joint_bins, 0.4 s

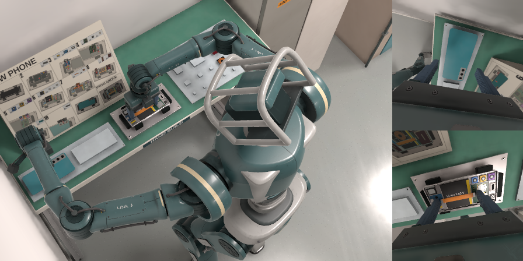R joints 82 3 -93 77 -97 85 -97, 458 53 40, -1 -1 -100, -15 -99 1, 86. L joints 86 61 -91 77 -91 85 -84, 509 432 76, 0 0 -100, 99 -16 0, 88. Torso joints 416. Base. Camera -268 618 1725, 29 -34 -90, -71 -70 4

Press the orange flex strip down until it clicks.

130 128 129 129 129 130 128 200 128 128 128 128 128 128 128 203 128 128 128 128
